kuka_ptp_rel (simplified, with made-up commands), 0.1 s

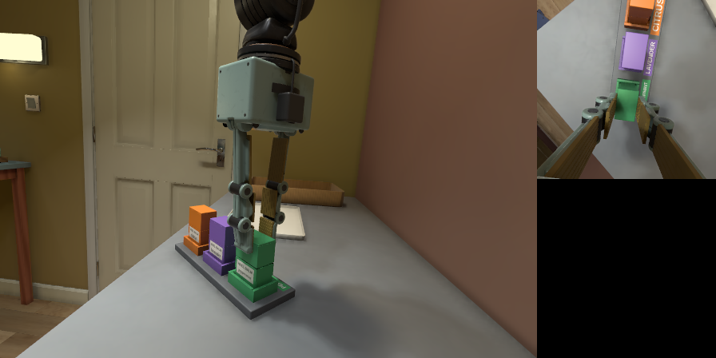R joints 9 35 116 0 29 -98, 696 -105 108, 0 0 -100, 100 -3 0, 34. Torso joints 143. Base. Camera 441 -385 252, 69 71 -15, 72 -69 8

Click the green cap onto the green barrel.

PTP_REL {A1 0.01, A2 -0.04, A3 -0.11, A4 0.06, A5 0.23, A6 -0.06}
GRIP(44.4)
